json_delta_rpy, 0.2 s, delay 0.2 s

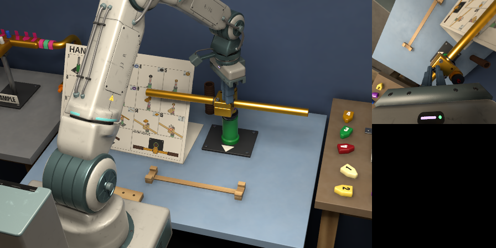R 575 -149 1004, 0 0 -100, 72 69 1, 9. Base. Camera -553 -461 1860, 73 28 -63, 31 -95 -6

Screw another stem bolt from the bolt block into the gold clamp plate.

{"arm": {"position": {"x": 0.7, "y": 0.2, "z": 0.8}, "rotation": {"roll": 0.1, "pitch": -0.2, "yaw": -24.5}, "grip": 0.00}}
